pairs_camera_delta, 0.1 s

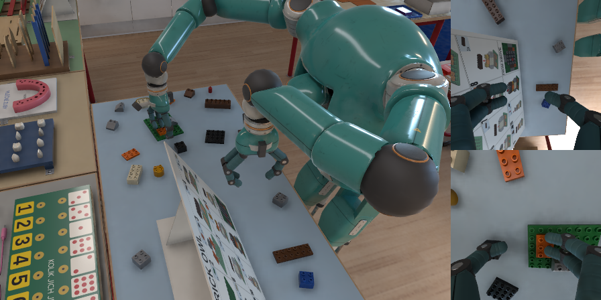R -203 -60 1240, 1 80 60, -52 -51 69, 55, tips 0 -36 134, 12 36 136, -12 36 136. L 62 64 850, -3 76 65, 98 -11 17, 56, tips 0 37 134, 12 -36 136, -12 -36 136. Base. Camera 804, 3 -76 -65

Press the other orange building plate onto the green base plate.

R: position x=-33 y=+18 z=-23 rotation rx=+1.3 ry=-3.1 rz=-1.8 grip=+1 thumb thumb_x=+0 thumb_y=-1 thumb_z=+1 index index_x=+0 index_y=+0 index_z=+0 middle middle_x=+0 middle_y=+0 middle_z=+0 | L: position x=+0 y=+1 z=+0 rotation rx=+0.0 ry=+0.0 rz=+0.0 grip=+1 thumb thumb_x=+0 thumb_y=+0 thumb_z=+0 index index_x=+0 index_y=+0 index_z=+0 middle middle_x=+0 middle_y=+0 middle_z=+0 | base forward=+0 left=+0 turn_left=+0.0
